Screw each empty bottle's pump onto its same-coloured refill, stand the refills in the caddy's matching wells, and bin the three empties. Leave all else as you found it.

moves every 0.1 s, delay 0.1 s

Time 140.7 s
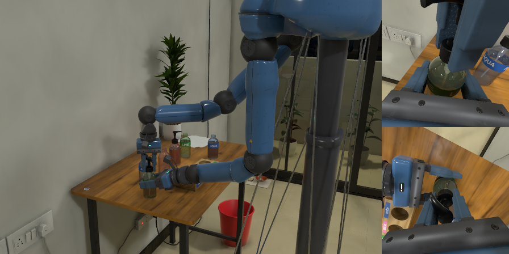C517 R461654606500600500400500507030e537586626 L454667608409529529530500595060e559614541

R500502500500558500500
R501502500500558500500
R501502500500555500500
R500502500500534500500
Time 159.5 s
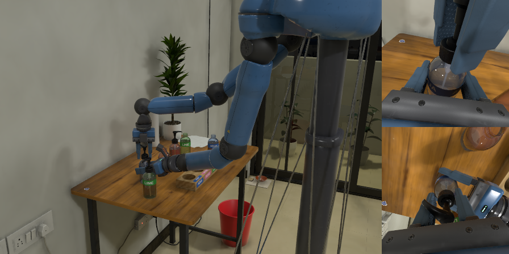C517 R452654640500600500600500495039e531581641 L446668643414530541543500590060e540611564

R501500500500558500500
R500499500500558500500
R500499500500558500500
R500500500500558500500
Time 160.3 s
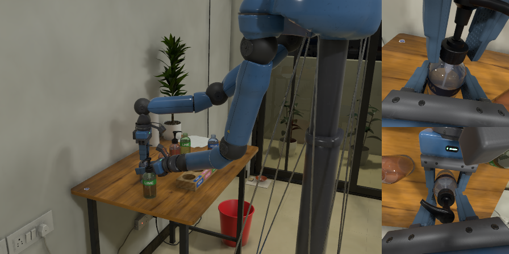C517 R452654640500600501475501403039e530581641 L446668643414530541543500590060e540611564

R500500499499558500500
R500500499499558500500
R500500500500558500500
R500499500500555500500
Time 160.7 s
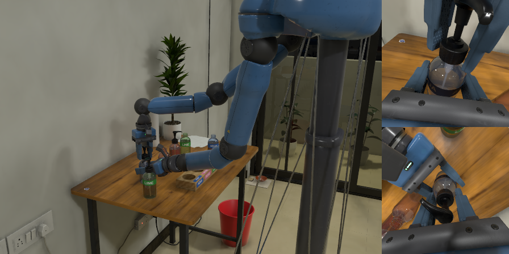C517 R452654640500600500409500459039e531581641 L446668643414530541543500590060e540611564

R500499500500534501500
hold
R501500500500502500500
hold
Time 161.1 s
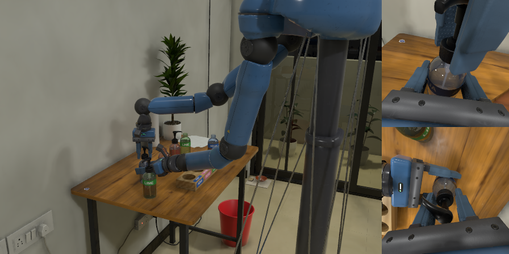C517 R452654640500600500400500499039e531582641 L446668643414530541543500590060e540611564

hold
R500500500500499500461
hold
hold
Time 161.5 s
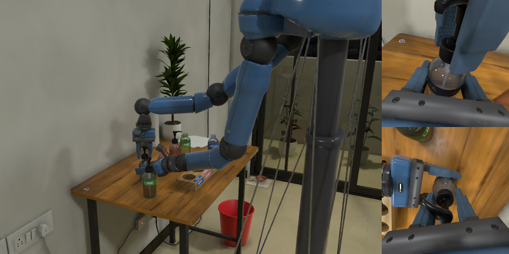C517 R452654640500600500400500499039e531582641 L446668643414530541543500590060e540611564

hold
hold
hold
hold
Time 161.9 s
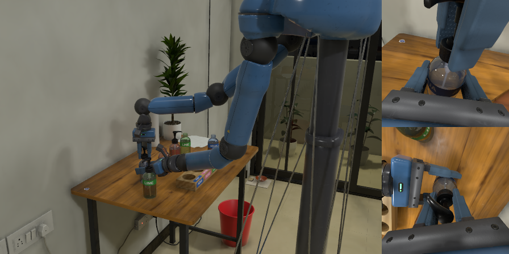C517 R452654640500600500400500499030e531581641 L446668643414530541543500590060e540611564

hold
R500499500500496500500
R500499500500476500500
R500499500500454500500
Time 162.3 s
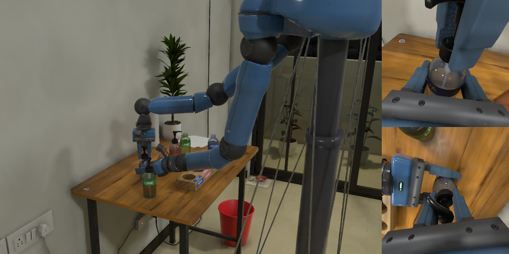C517 R452654640500600500400500491030e531581641 L446667643414530541543500590060e540611564

R500499500500444500500
R500499500501441500500
R500499500501441500500
R500500500501442500500
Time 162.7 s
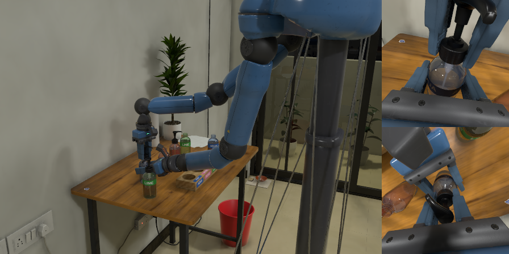C517 R452654640500600500441500420030e531581641 L446667643414530541543499590060e540611564

R500499500500442500500
R500499501501442500500
R500499501501442500500
R500499501500441500500
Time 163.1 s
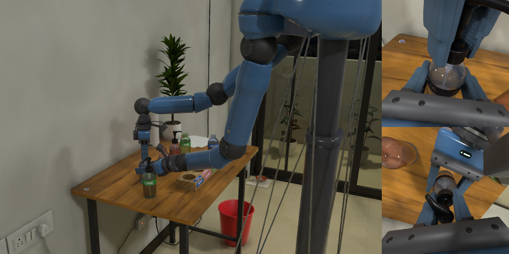C517 R452654640500600500525500403030e531581641 L446667643414530541543500590060e540611564

R500499500500441501500
R499499500500442501500
R499499500500442501500
R499499501500441501500
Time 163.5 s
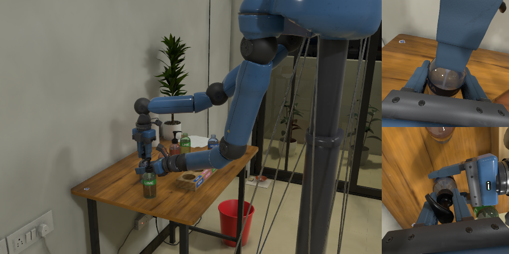C517 R452654640501600500591499458030e531581641 L446667643414530541543501590060e540611564

R499499501500442501500
R499499501500442501500
R499499500500442501500
R499499500500441501500
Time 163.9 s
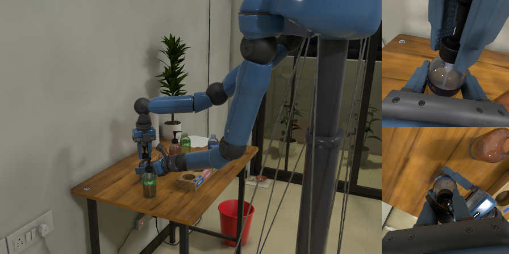C517 R452654640501600500590499544030e530581641 L446668643414530540543501590060e540611564

R499499500499441501500
R500499500500446500500
R500497500500467500500
R500494500500488500500
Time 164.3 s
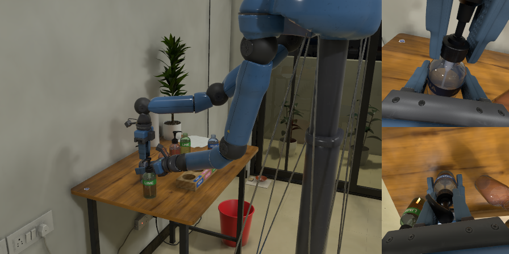C517 R452653640500600500527500596030e531582641 L446668643414530541543500590060e540611564

hold
hold
hold
R500497500 L500500500500500500518
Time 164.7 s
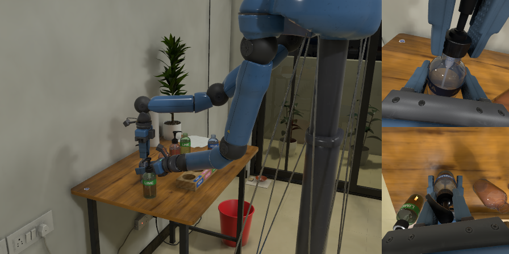C517 R452652640500600500525500597030e531582641 L446668643414530541543500590060e540611564

R500493500
R500486500
R500480500
R500472500
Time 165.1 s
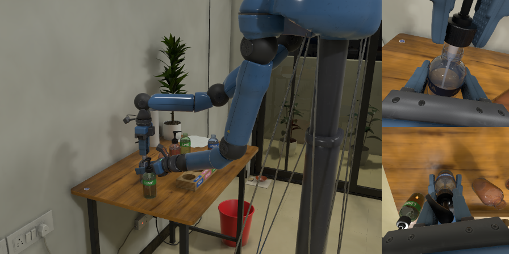C517 R452646640500600500525500597030e532583641 L446668643414530541543500590070e540611564

R501466500 L501499500
R501464500 L506497497
R501466500 L514495493
R500470499 L524491488
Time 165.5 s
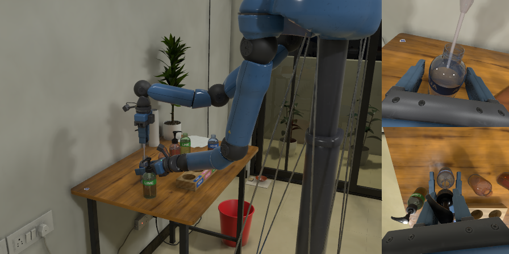C517 R452631640500600500525500597030e532582641 L449667641414530541543500590078e543612561

R500472501500500501500 L533488485
R501471507500502503500 L538486489500501500500
R503470516500504506500 L539485498500502500500
R510472529501506511500 L538484514501505499500
